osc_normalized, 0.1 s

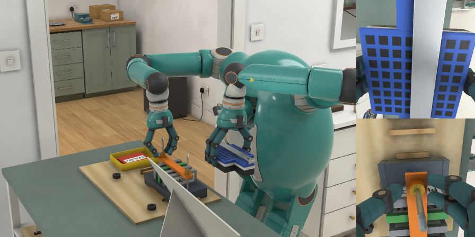R 414 -37 120, -6 0 -100, -100 1 6, 29, tips 0 -24 145, 12 22 146, -12 22 146. L 370 269 202, 6 -1 -100, -100 2 -6, 95, tips 0 58 146, 12 -54 147, -12 -54 147. Base. Camera 1219 1401 797, -49 -81 -32, -86 52 0

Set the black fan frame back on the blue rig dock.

[-0.003, -0.031, 0.075, 0.000, 0.000, 0.000, 0.52, 0.000, 0.000, 0.000, 0.000, 0.000, 0.000, 0.000, 0.000, 0.000, 0.002, -0.019, 0.000, 0.000, 0.000, 0.000, -0.28, 0.000, 0.000, 0.000, 0.000, 0.000, 0.000, 0.000, 0.000, 0.000, 0.000, 0.000, 0.000]
